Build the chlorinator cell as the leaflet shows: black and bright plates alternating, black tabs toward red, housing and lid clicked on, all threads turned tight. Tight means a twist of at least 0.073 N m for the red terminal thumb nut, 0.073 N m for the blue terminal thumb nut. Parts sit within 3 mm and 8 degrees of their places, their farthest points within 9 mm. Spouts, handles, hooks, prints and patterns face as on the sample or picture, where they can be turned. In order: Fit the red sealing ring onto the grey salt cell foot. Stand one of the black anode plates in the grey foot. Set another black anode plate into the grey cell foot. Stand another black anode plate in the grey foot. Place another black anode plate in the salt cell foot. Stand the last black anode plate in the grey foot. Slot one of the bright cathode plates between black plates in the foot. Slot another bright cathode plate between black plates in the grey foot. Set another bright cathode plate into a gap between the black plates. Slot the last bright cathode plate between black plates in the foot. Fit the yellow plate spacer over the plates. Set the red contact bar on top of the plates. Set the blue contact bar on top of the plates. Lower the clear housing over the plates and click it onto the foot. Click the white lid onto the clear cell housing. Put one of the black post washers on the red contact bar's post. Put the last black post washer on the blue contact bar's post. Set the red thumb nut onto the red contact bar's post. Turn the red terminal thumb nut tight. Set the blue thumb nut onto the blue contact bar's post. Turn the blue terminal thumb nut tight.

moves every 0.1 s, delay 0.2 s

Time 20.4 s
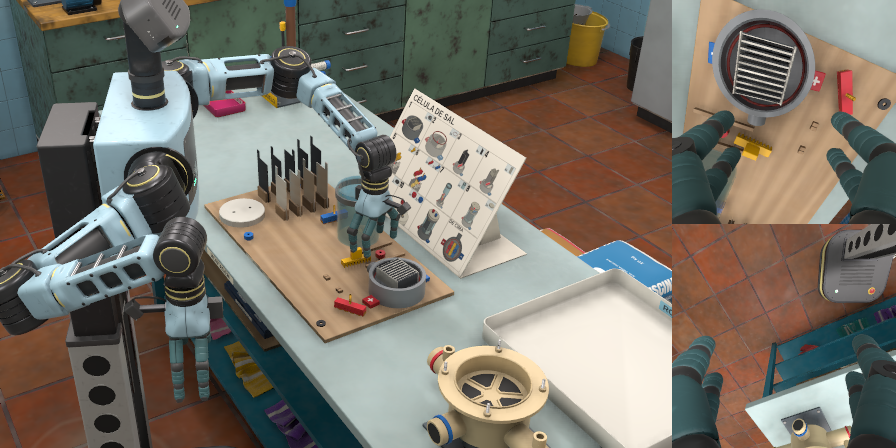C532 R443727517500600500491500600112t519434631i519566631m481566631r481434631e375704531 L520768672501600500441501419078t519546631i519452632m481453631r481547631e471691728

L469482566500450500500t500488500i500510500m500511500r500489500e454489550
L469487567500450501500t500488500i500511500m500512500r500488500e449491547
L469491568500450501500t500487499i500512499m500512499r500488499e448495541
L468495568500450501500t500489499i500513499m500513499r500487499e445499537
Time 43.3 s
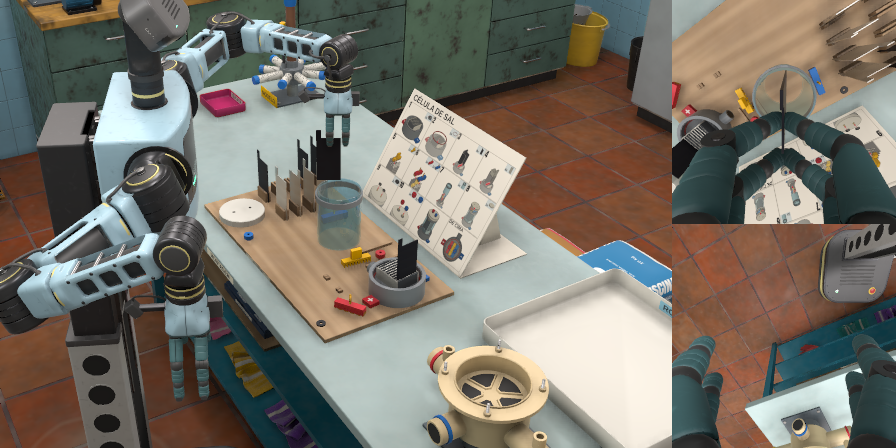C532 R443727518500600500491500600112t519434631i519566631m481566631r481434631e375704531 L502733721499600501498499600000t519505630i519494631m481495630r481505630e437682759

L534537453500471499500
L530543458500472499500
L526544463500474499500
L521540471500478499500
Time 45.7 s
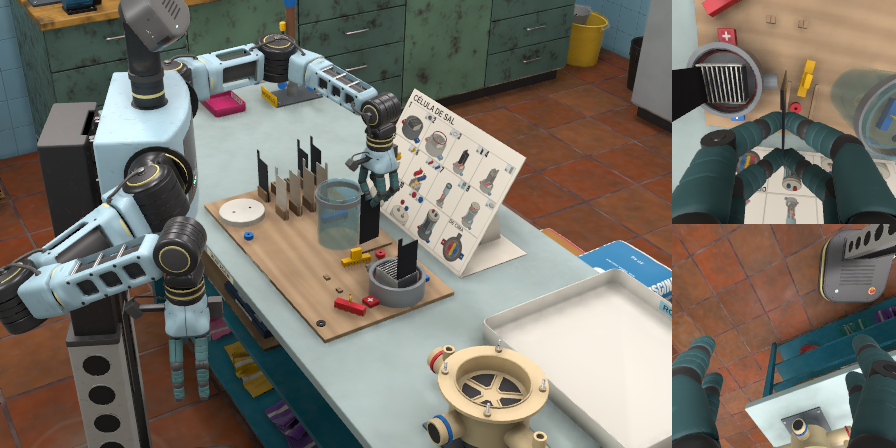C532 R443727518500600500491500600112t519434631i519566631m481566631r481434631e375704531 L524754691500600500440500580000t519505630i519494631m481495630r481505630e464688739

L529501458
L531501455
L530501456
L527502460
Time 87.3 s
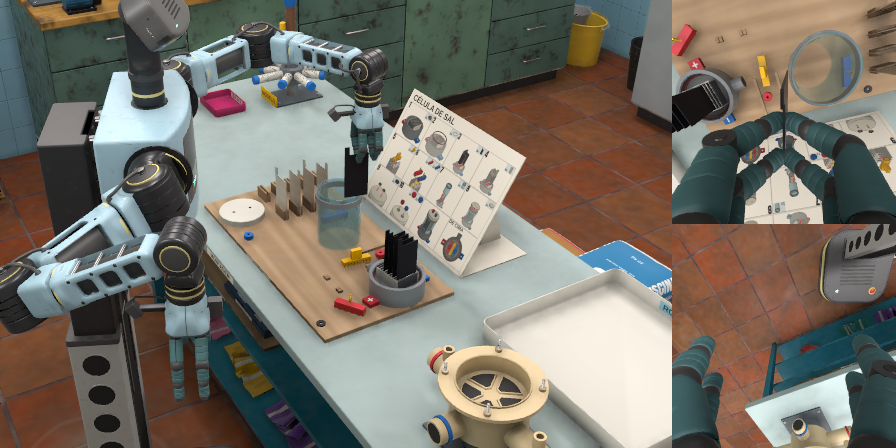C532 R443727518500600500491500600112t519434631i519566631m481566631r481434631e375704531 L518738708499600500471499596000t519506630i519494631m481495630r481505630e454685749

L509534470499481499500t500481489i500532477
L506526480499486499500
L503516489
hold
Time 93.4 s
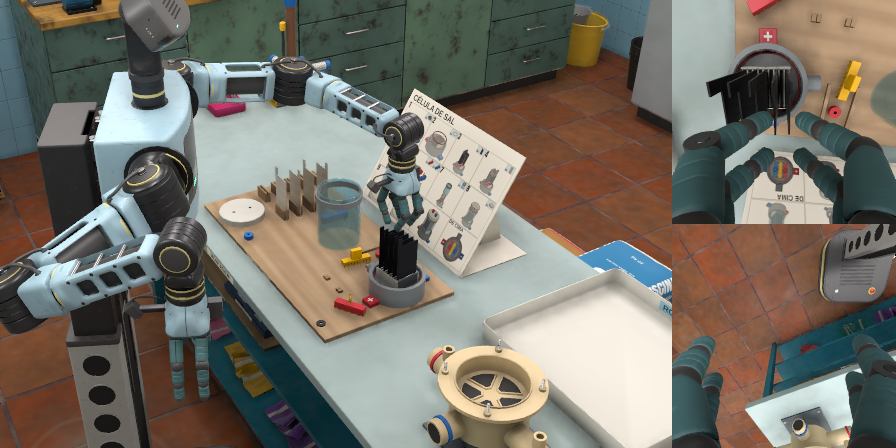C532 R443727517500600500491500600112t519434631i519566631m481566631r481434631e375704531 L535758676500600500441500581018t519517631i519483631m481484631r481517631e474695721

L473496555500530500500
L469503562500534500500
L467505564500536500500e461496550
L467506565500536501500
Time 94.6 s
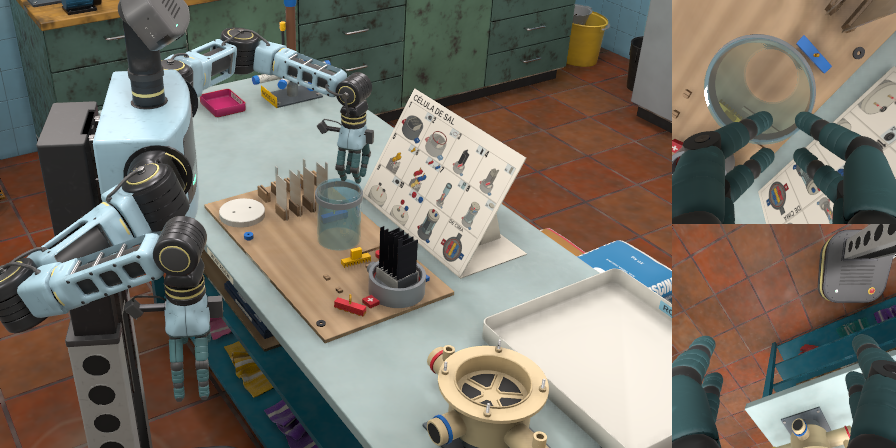C532 R443727518500600500491500600112t519434631i519566631m481566631r481434631e375704531 L509758730501600500540500592018t519517631i519483631m481484631r481517631e441691758

L469508561501535500500
L472508556501532500500
L476507547501527500500
L481506536500521500500
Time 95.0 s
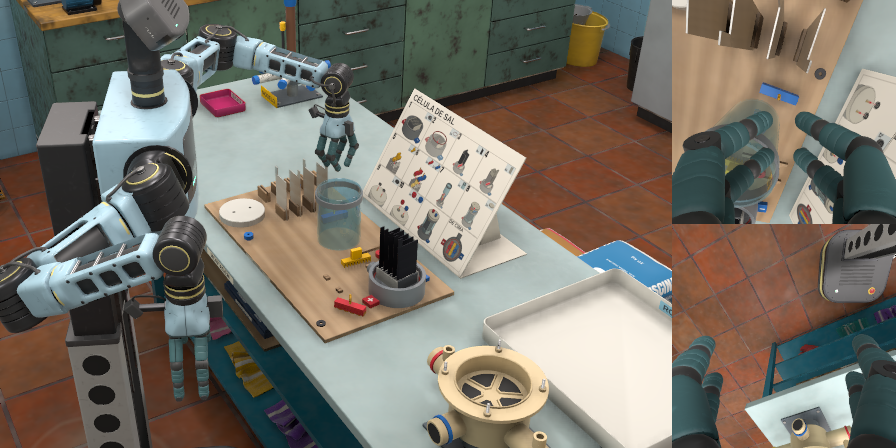C532 R443727518500600500491500600112t519434631i519566631m481566631r481434631e375704531 L499761749500600499572500569018t519517631i519483631m481484631r481517631e427691763

L487504524500515500500
hold
hold
hold
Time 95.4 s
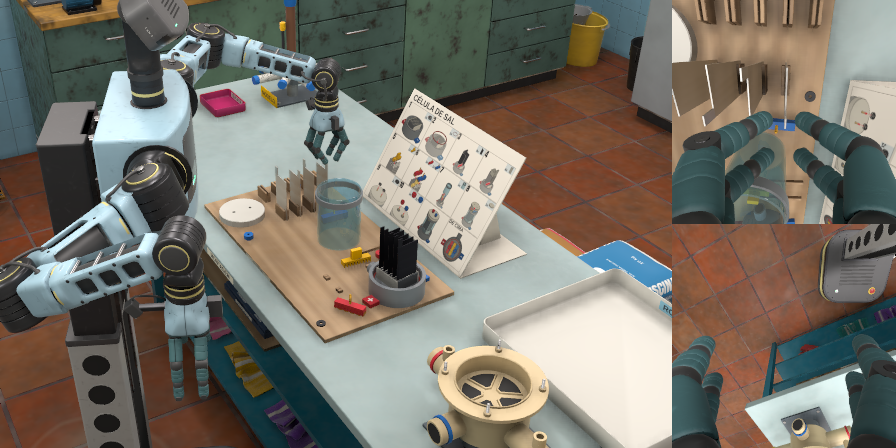C532 R443726518500600500491500600112t519434631i519566631m481566631r481434631e375704531 L494763761500600499586500551018t519517631i519483631m481484631r481517631e419691765

hold
L499499500
hold
L500503500t500499500i500504499m500503499r500497499
L500511500501499500500t500492497i500514495m500513495r500486495
L500520500t500497499i500506498m500505498r500495498
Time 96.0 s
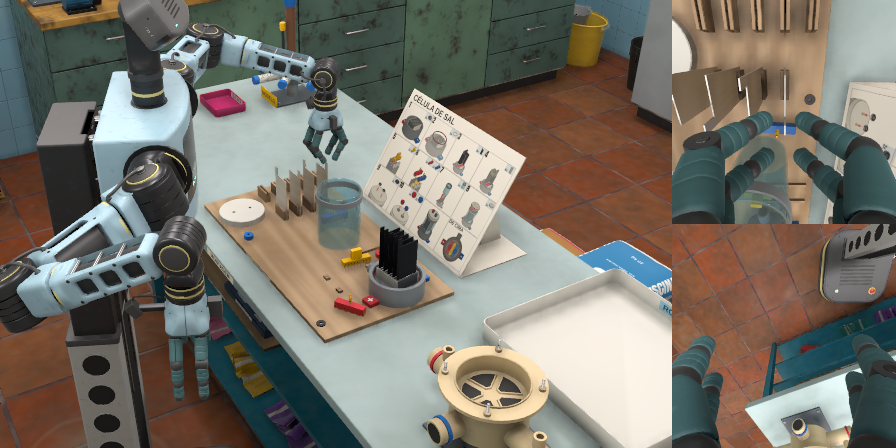C532 R443727518500600500491500600112t519434631i519566631m481566631r481434631e375704531 L493763762500600500587500550018t519517631i519483631m481484631r481517631e419691765

L500527500t500490496i500515494m500515494r500485494
L500529500t500501501i500499501m500499501r500501501
L499526500t500495499i500508498m500507498r500492498
L499519499t500505503i500491504m500492504r500508504
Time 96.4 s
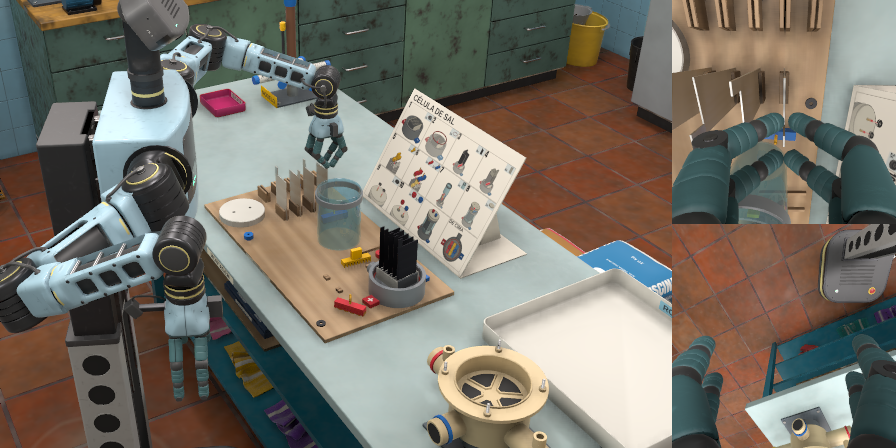C532 R443727518500600500491500600112t519434631i519566631m481566631r481434631e375704531 L493769762500600500586500550000t519509628i519495627m481494627r481506627e420692765

hold
L499505500t500505503i500490504
Lt500502501i500495502
hold
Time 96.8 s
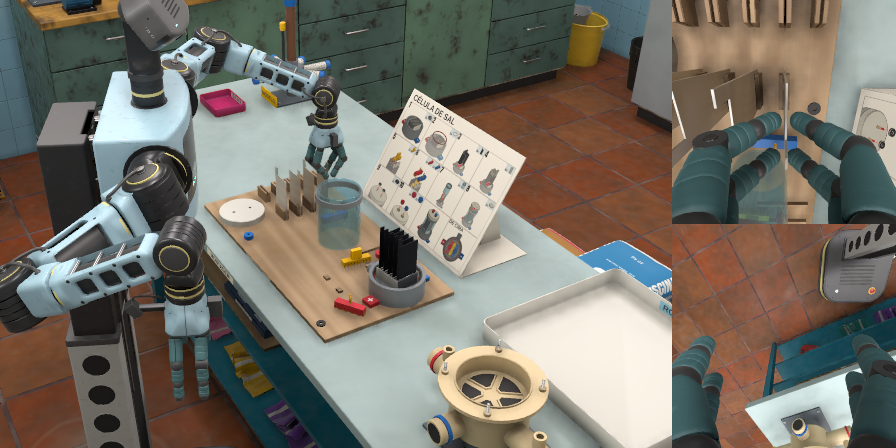C532 R443727518500600500491500600112t519434631i519566631m481566631r481434631e375704531 L493775762500600500586500550008t519513631i519489630m481488630r481512631e422693764

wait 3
L500499499
hold
hold
L500499499t500494500i500506500m500505500r500494500
hold
Lt500494500i500506500m500505500r500494500
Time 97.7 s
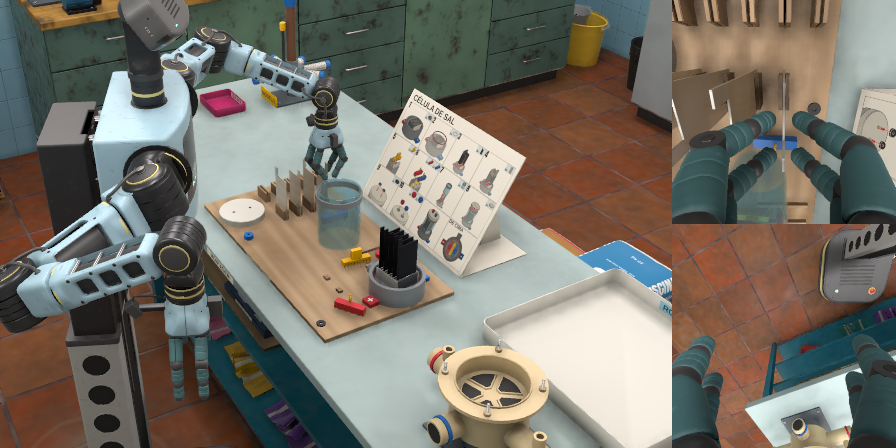C532 R443727518500600500491500600112t519434631i519566631m481566631r481434631e375704531 L493775762500600500586500550013t519514631i519485632m481486631r481514631e422693764

Lt500494500i500506500m500505500r500494500
L499495500i500505500m500505500r500495500
L499488500t500498499i500503498m500502499r500498499
L499477500t500491495i500516492m500513493r500487493
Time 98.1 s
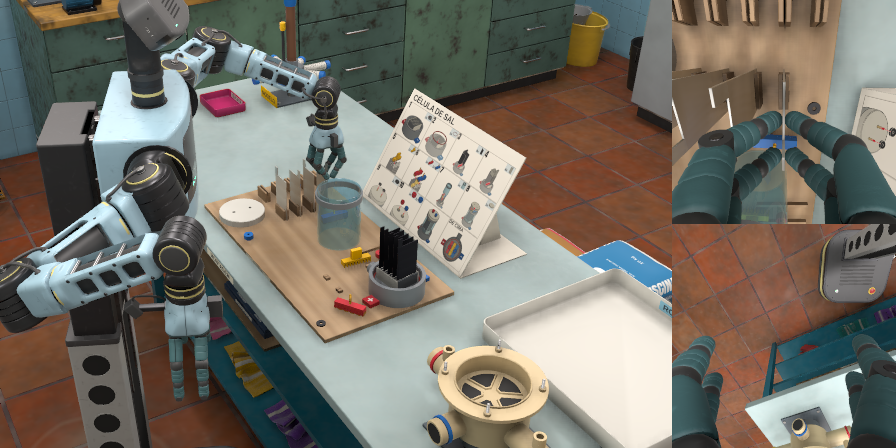C532 R443727518500600500491500600112t519434631i519566631m481566631r481434631e375704531 L493775761500600500586500550000t519508632i519491632m481491631r481508631e422693764

L499467500t500483490i500527483m500524485r500475484
L501457495500497500500t500478486i500533476m500531478r500469477
L506449487500491500500t500479487i500532477r500470478
L510445479500483500500i500532477
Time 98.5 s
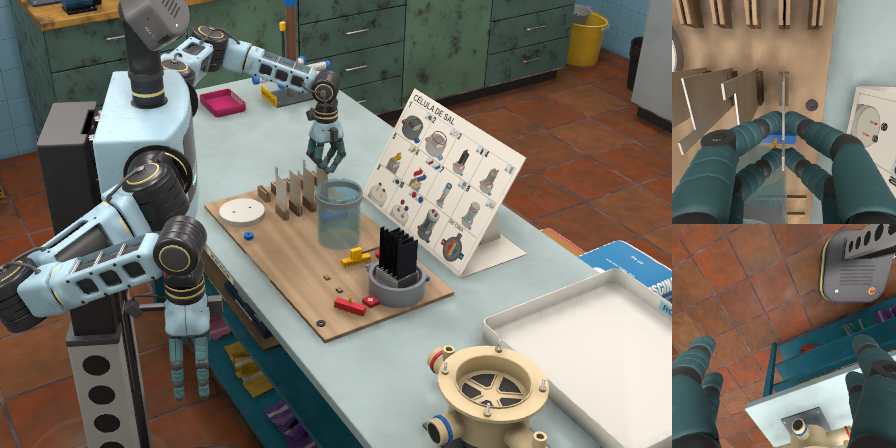C532 R443727518500600500491500600112t519434631i519566631m481566631r481434631e375704531 L493770762500600501586500550000t519506631i519493631m481494630r481505630e420692765

L514443471500477500500
Re499500500 L517443466500474500500e519489497
L519444462500473501500
L521448457499472501500
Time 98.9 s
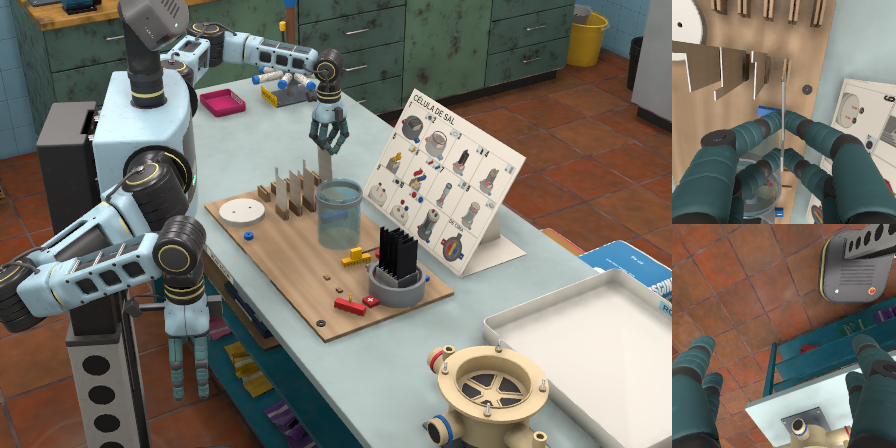C532 R443726518500600500491500600112t519434631i519566631m481566631r481434631e375704531 L495755757500600501580499560000t519505630i519494631m481494630r481504630e420690765

L523455452499471500500
L526466446500470500500
L528477442500470500500
L530487439500471500500
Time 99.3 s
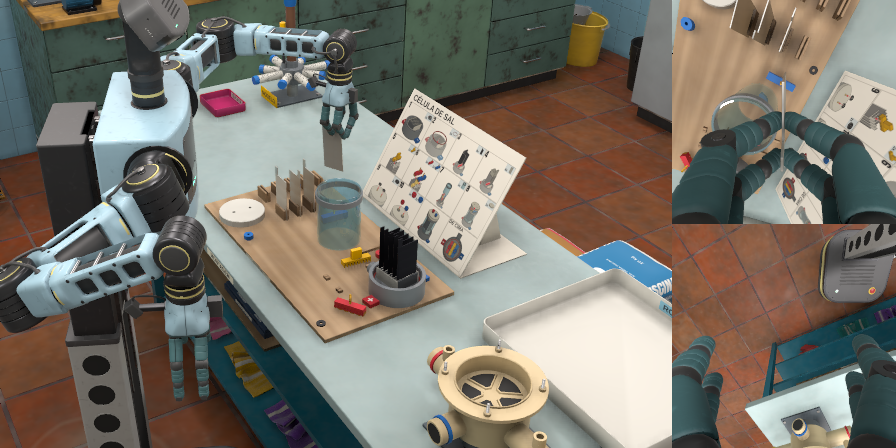C532 R443727518500600500491500600112t519434631i519566631m481566631r481434631e375704531 L502739745500600500559500580000t519505630i519494631m481494630r481504630e429686763

L531493437499471500500
L531496436499472500500e548493470
L531497436499472499500
L531498436500472499500
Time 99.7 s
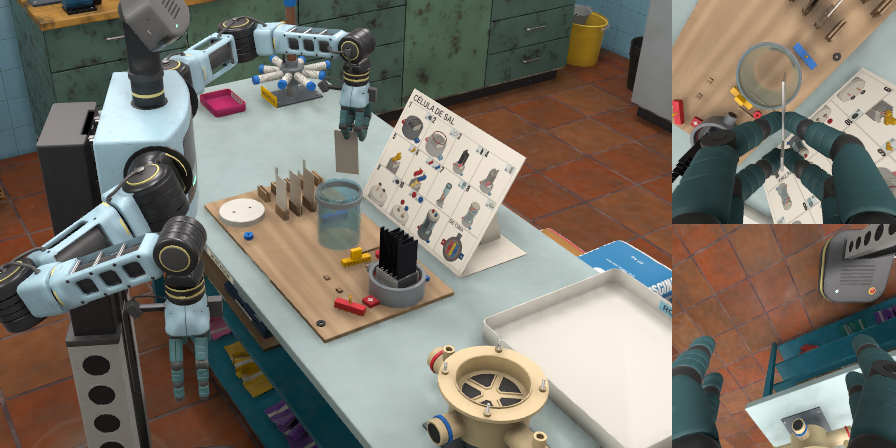C532 R443727518500600500491500600112t519434631i519566631m481566631r481434631e375704531 L511731727500600501531499595000t519505630i519494631m481494630r481504630e444684757

L531498436500471499500
L531499436500471499500
L531499437500471499500
L530499437499472499500
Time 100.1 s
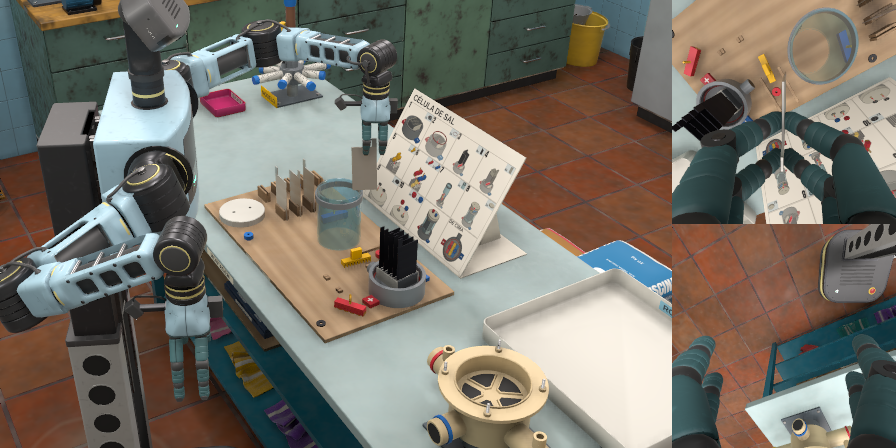C532 R443727518500600500491500600112t519434631i519566631m481566631r481434631e375704531 L523730705499600500497500600000t519505630i519494631m481494630r481504630e458682745

L530498437499472499500
L529498440499473499500
L527499444500475499500
L523499453500479499500
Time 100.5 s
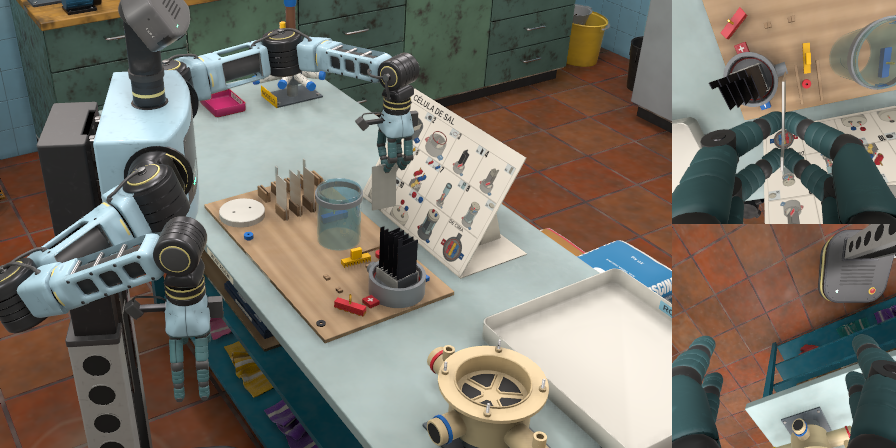C532 R443727517500600500491500600112t519434631i519566631m481566631r481434631e375704531 L533730685499600500466499594000t519505630i519494631m481494630r481504630e471681728

L517499464500483499500
L511499477500489499500
hold
L502500497499497499500
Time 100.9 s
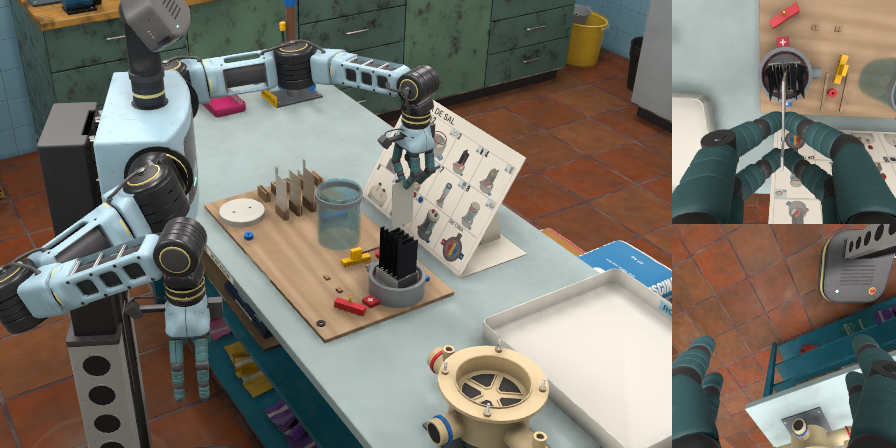C532 R443727517500600500491500600112t519434631i519566631m481566631r481434631e375704531 L541730668499600500444499583000t519505630i519494631m481494630r481504630e477681710

hold
L499500501
L499499501500500499500
hold
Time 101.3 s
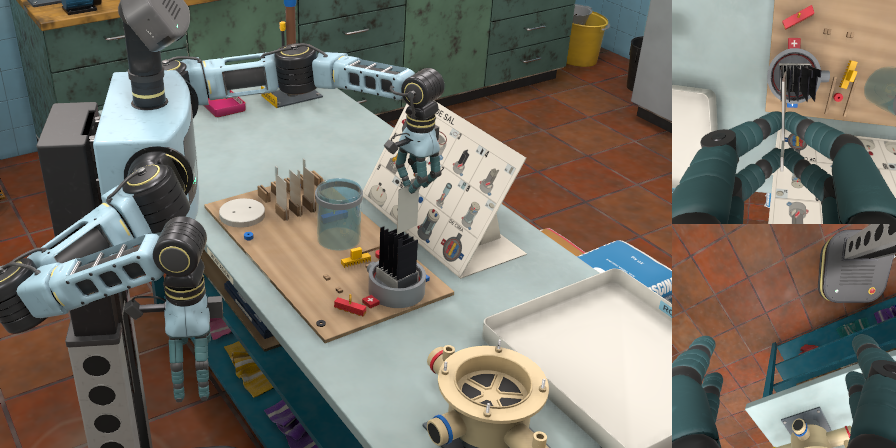C532 R443727517500600500491500600112t519434631i519566631m481566631r481434631e375704531 L543730665500600500440500580000t519505630i519494631m481494630r481504630e478681706

hold
L498499501
hold
hold
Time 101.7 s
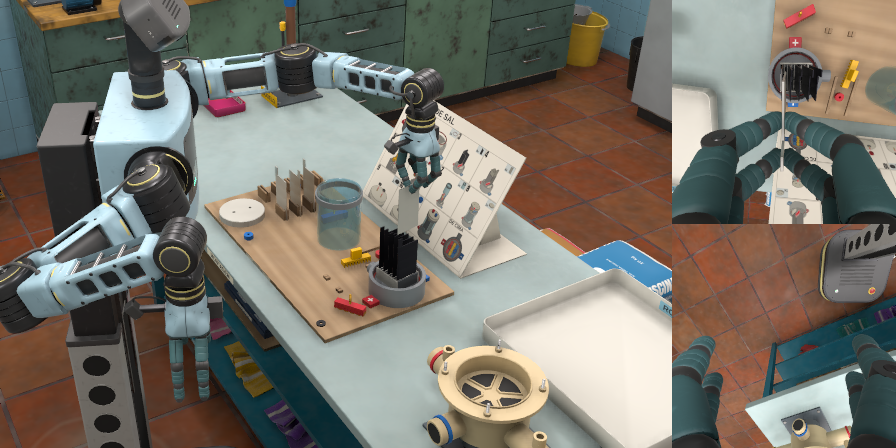C532 R443727517500600500491500600112t519434631i519566631m481566631r481434631e375704531 L543730665500600500440500580000t519505630i519494631m481494630r481504630e478681706

L499506502499500502500
L500514503497500504500
L500526502
L500535502
L499543501
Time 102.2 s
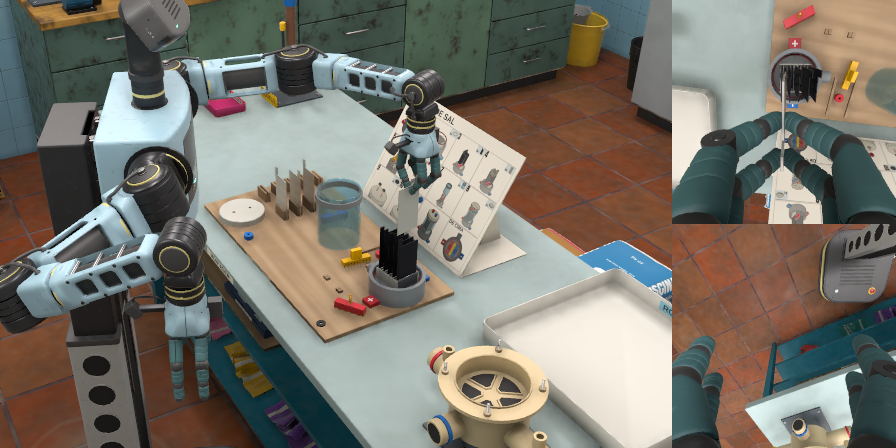C532 R443727517500600500491500600112t519434631i519566631m481566631r481434631e375704531 L543731665499600499440500580000t519505630i519494631m481494630r481504630e478682706

L498547502
L498547501
L498543501
L498535501
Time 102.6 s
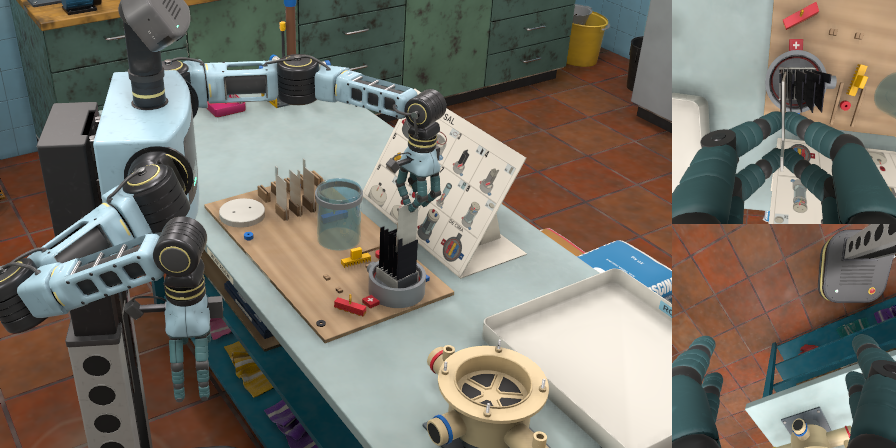C532 R443727517500600500491500600112t519434631i519566631m481566631r481434631e375704531 L543744666497600498440500580000t519505630i519494631m481494630r481504630e478688705

L498526501
L498516501
Lt500480488i500533476
hold
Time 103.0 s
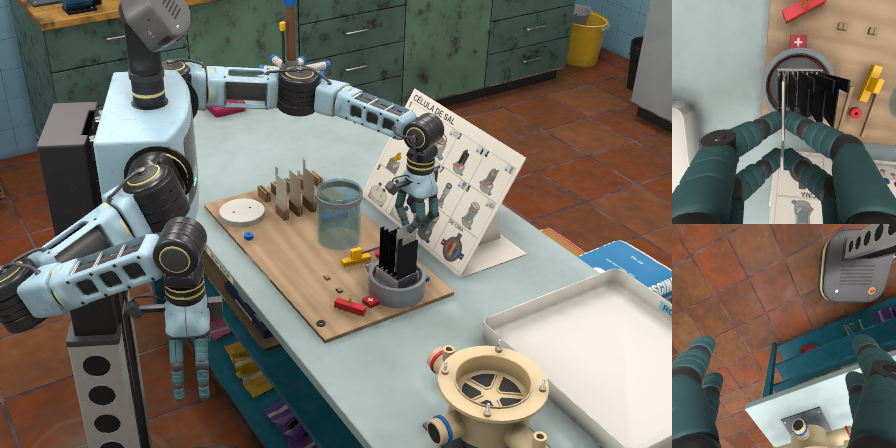C532 R443727517500600500491500600112t519434631i519566631m481566631r481434631e375704531 L543756666497600498440500580000t519505630i519494631m481494630r481504630e478694704

hold
hold
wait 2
L498499502
hold
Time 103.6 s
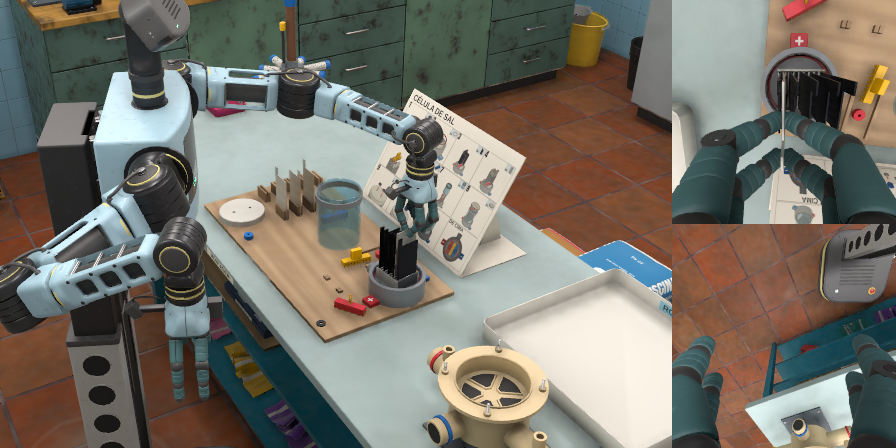C532 R443727517500600500491500600112t519434631i519566631m481566631r481434631e375704531 L543758666497600498440500580000t519505630i519494631m481494630r481504630e478695704

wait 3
L499499501
L500500501
L500501501
L499503501
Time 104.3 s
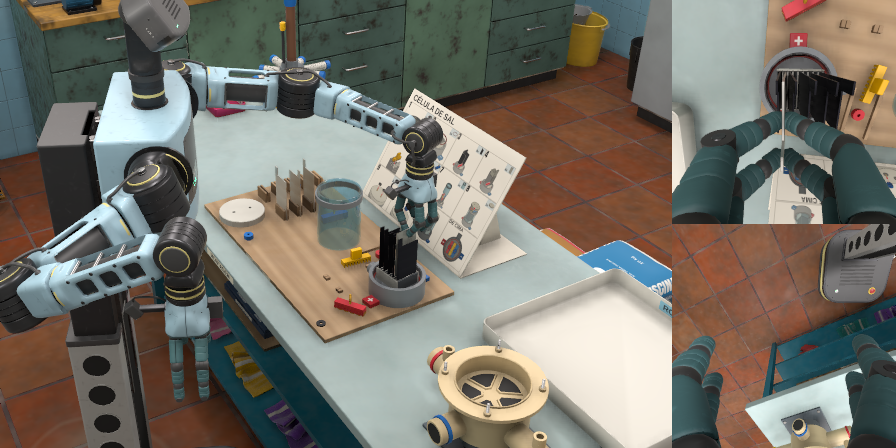C532 R443727517500600500491500600112t519434631i519566631m481566631r481434631e375704531 L543758666497600498440500580000t519505630i519494631m481494630r481504630e478695705

L499503502
L499504502
L499504502
L499505501
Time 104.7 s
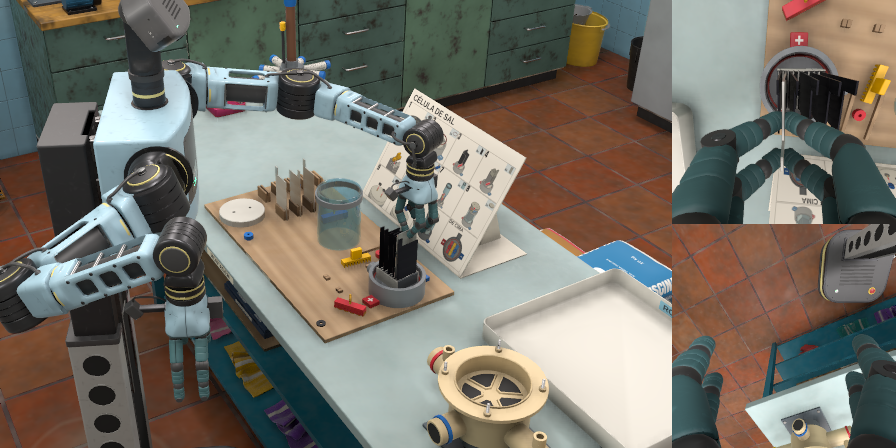C532 R443727517500600500491500600112t519434631i519566631m481566631r481434631e375704531 L543759666497600498440500580000t519505630i519494631m481494630r481504630e478695704

L499505501
L499505501
L498504501
L498503501
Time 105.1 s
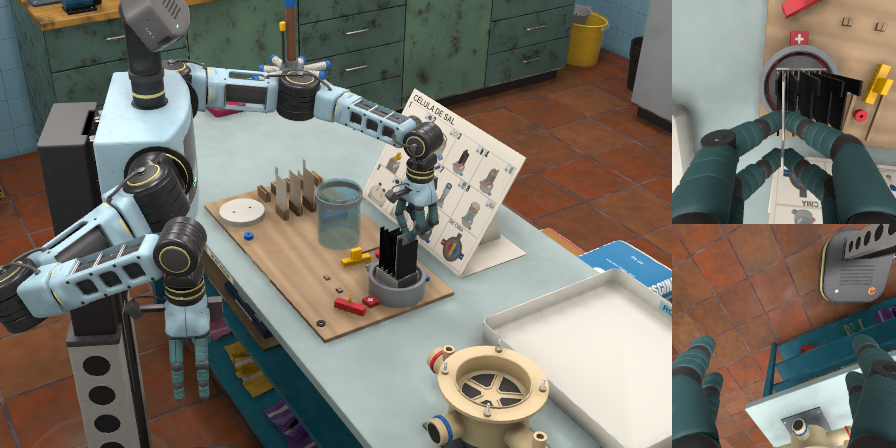C532 R443727517500600500491500600112t519434631i519566631m481566631r481434631e375704531 L543761666497600498440500580000t519505630i519494631m481494630r481504630e478696704

hold
hold
hold
hold
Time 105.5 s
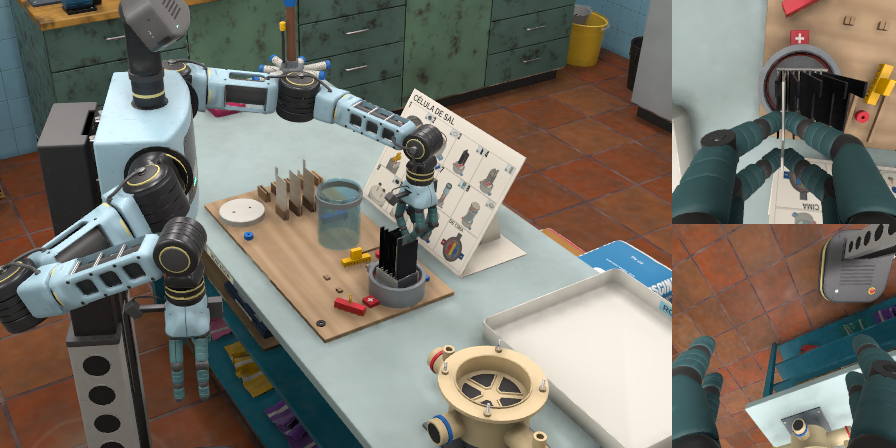C532 R443727517500600500491500600112t519434631i519566631m481566631r481434631e375704531 L543762666497600498440500580000t519505630i519494631m481494630r481504630e478696704

Lt500490495i500518490m500516491r500484491
Lt501500500i500500499m500501500r500501500
Lt500502500i500498500m500498500r500502500
Lt500504500i500496500m500496500r500504500
Lt500510500i500491500m500491500r500508500
Lt500510500r500509500
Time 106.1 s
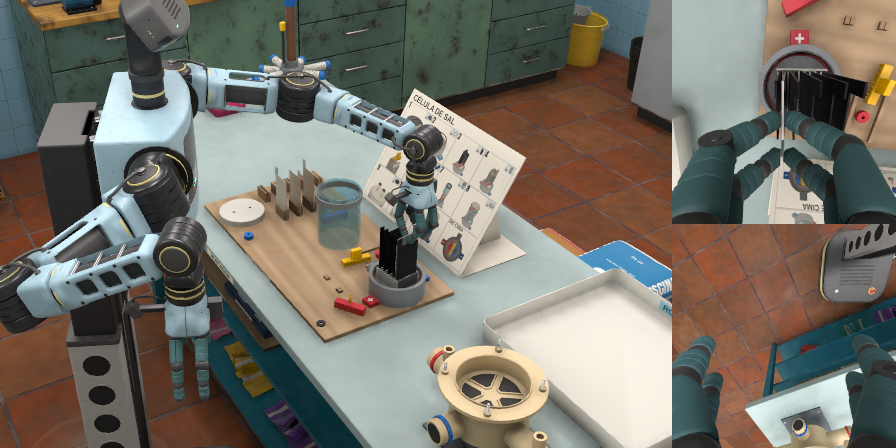C532 R443727517500600500491500600112t519434631i519566631m481566631r481434631e375704531 L543762666497600498440500580000t519507631i519491631m481493630r481507631e478696704

Lt500507501
Lm500496501
L499495501i500499500
L499487501r500501501
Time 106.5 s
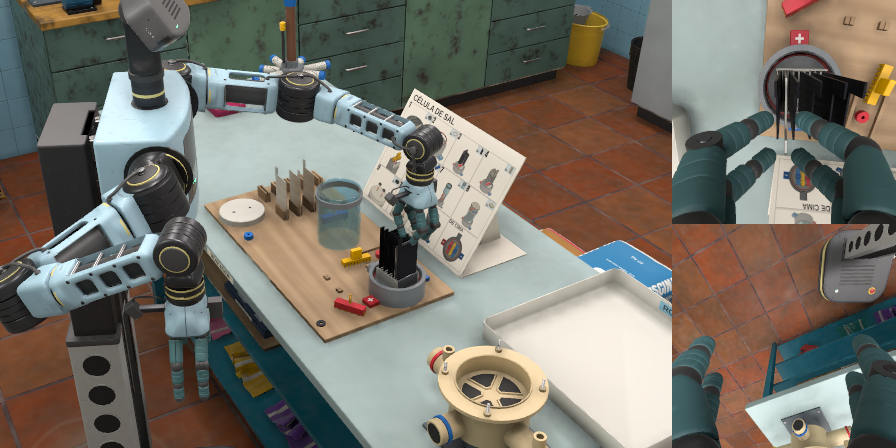C532 R443727517500600500491500600112t519434631i519566631m481566631r481434631e375704531 L543762666497600498440500580018t519517631i519483631m481485630r481515631e478696704

L495478505500503500500
L489473512500507500500
L480476525500514500500
L469487539500522500500
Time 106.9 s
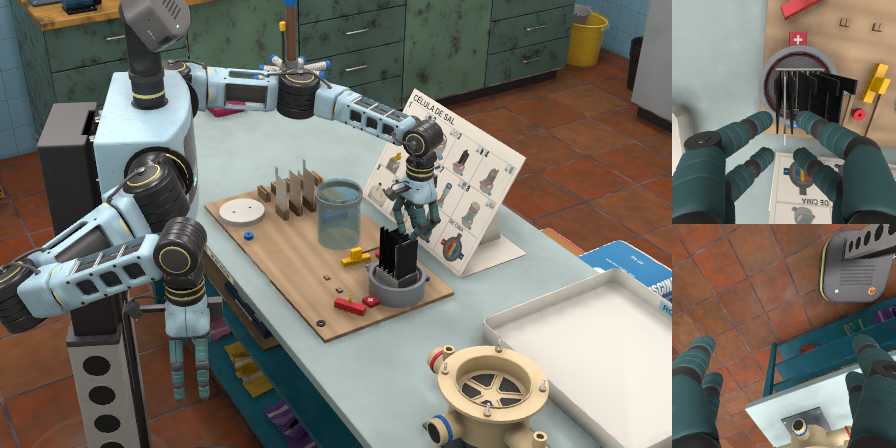C532 R443727517500600500491500600112t519434631i519566631m481566631r481434631e375704531 L543758667497600498441500581019t519517632i519483631m481483631r481517631e478695705

L461496550500527500500
L455502556500531500500
L453505558500532500500
L452506557500533500500e462496560
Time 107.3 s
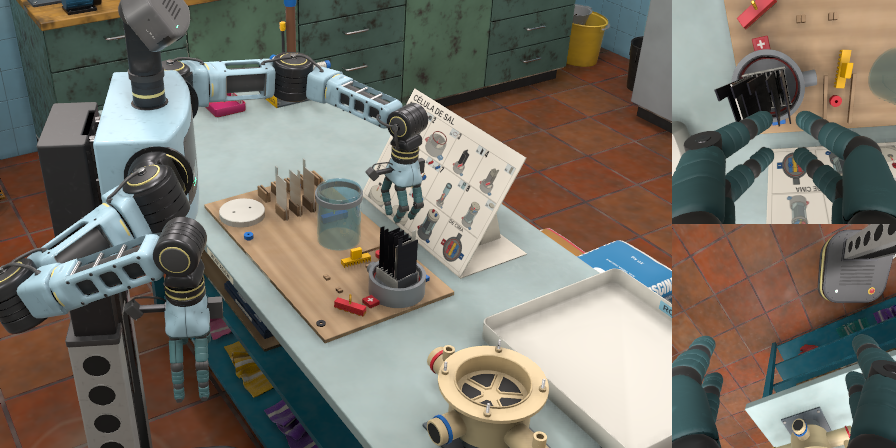C532 R443727517500600500491500600112t519434631i519566631m481566631r481434631e375704531 L534754678497600499460500592019t519517632i519483631m481483631r481517631e474692721

L452506557500533500500
L453506558500533500500
L453506558500533500500
L453506558500533501500
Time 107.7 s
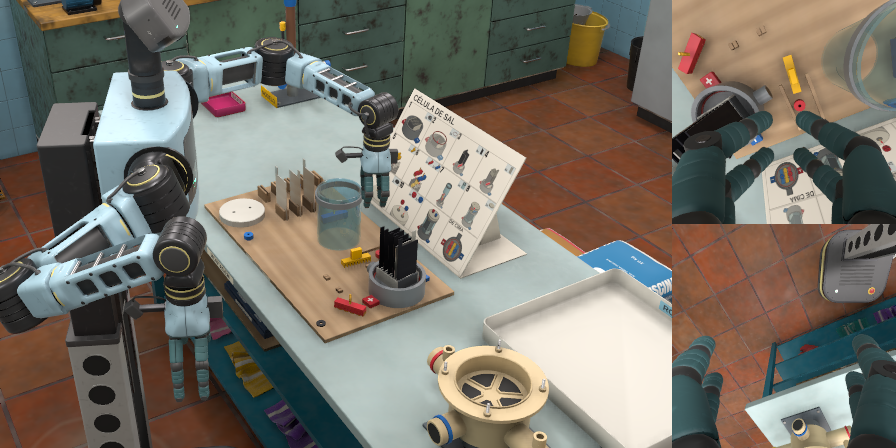C532 R443727517500600500491500600112t519434631i519566631m481566631r481434631e375704531 L520756696498600500495500600019t519517632i519483631m481483631r481517631e463691741

L453506558500533501500
L453506558500533500500
L453506558500533500500
L453506557500533500500
